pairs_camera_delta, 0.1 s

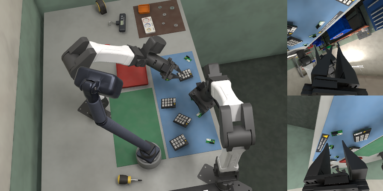R 255 55 1464, -22 26 94, -73 60 -34, 36. L 163 -84 1508, 87 46 20, 49 -86 -15, 15. Camera 1316, -8 -56 -83

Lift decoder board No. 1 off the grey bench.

R: position x=+0 y=+0 z=+2 rotation rx=+0.3 ry=-0.1 rz=-0.2 | L: position x=+5 y=+4 z=-16 rotation rx=+10.4 ry=+12.8 rz=+1.3
